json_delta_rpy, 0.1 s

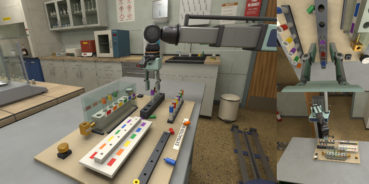R 702 282 991, 0 0 -100, 100 2 0, 34. Base. Camera 457 888 1193, 44 -84 -32, -89 -45 -3

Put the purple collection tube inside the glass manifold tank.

{"arm": {"position": {"x": -0.3, "y": -0.1, "z": -3.3}, "grip": 0.13}}
